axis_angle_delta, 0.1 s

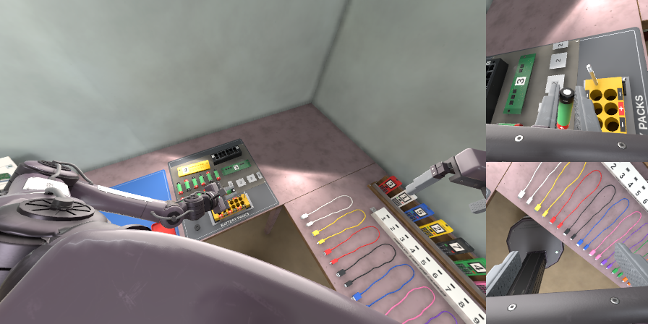R 418 -324 1256, 0 0 -100, 0 -100 0, 110. L 426 186 917, 74 -33 -58, -63 -66 -42, 17. Base. Head 20 54. Camera 123 25 1608, 54 20 -81, 34 -94 0

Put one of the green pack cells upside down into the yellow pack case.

right position: 0.0 0.0 0.0
left position: -0.2 -1.0 0.7; rotation: -0.67 -0.27 0.69 17.3; gripper: 1.0
base: 0.0 0.0 0.0
